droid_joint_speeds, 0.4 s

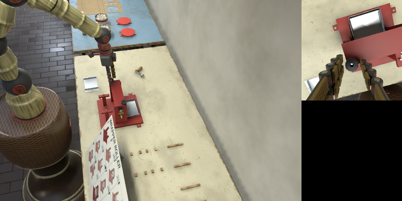R joints -13 -6 33 109 -3 40 30, 471 95 205, 7 -2 -100, -25 -97 1, 38. Torso joints 224. Base. Camera 383 -959 1176, 20 64 -74, 97 -26 4

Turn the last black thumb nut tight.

[0.05, 0.08, -0.03, -0.07, 0.12, 0.13, -2.16, 0.71, 0.000, 0.000, 0.000, 0.000]
